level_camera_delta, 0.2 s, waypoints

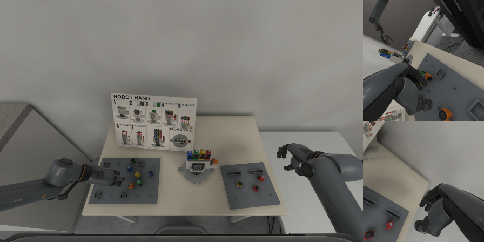R 423 624 268, -1 100 -1, 0 1 100, 33, tips 17 22 124, 26 71 125, 6 71 125, -13 40 67. L -303 733 226, 5 96 29, -99 0 14, 33, tips 17 -22 124, 26 -72 125, 6 -72 125, -13 -40 67. Base. Head 0 53. Camera 801, 0 79 61, 100 0 0

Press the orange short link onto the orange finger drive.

R500500500500500500501t500500500i500500500m500500500r500500500 L532498492500490500501i500501500r500500500 B500500500
